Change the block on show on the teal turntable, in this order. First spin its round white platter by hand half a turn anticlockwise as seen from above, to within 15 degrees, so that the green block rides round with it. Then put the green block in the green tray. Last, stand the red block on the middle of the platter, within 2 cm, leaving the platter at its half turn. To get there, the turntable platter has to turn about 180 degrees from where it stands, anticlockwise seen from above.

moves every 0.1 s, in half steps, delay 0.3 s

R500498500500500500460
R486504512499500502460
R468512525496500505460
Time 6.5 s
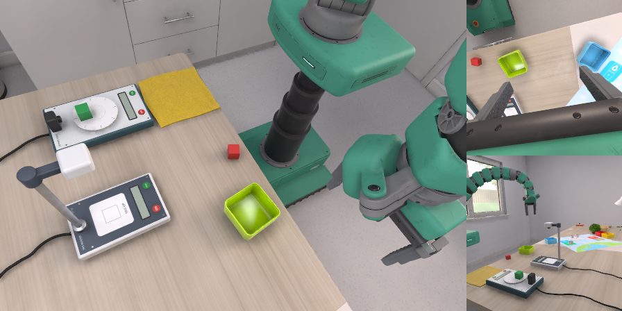C559 R557594283500600499548500412110e567509339

R448520541492502508460
R433524550492502509460
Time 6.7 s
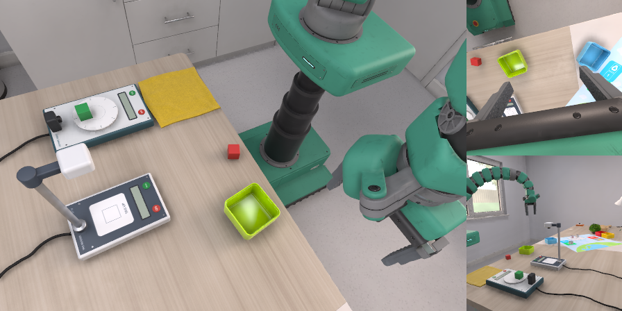C559 R555595284499600499548500412093e567509340

R425528555492502509460
R422530556491502511470
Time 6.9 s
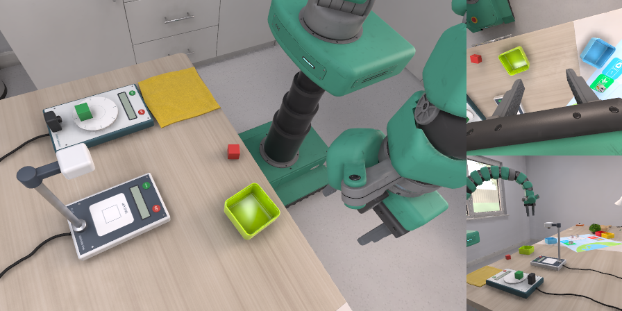C559 R550597288497600496547498412052e565507344

R421530558492502514500
R422530556493502512500
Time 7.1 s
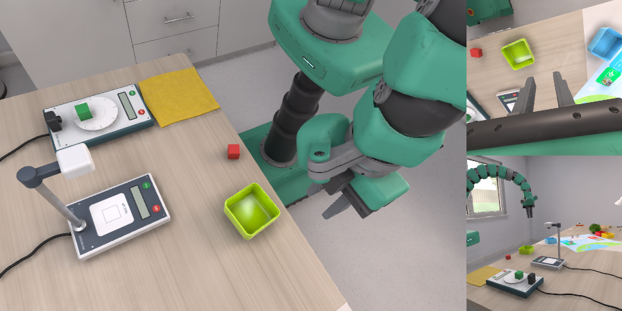C559 R541601294493600493547497412012e561506349

R421530558491502511500
R421528558491502511500
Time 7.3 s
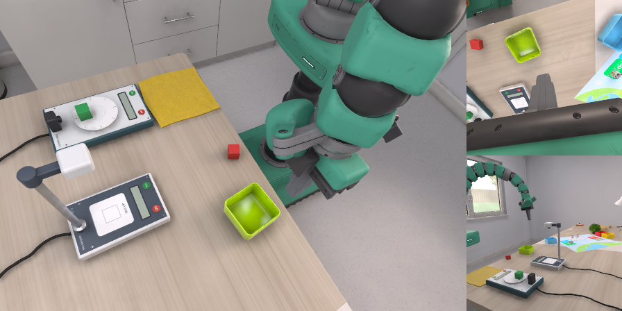C559 R532605300489599490546496411000e557506354

R421530558493502512500
R420532560493502512500
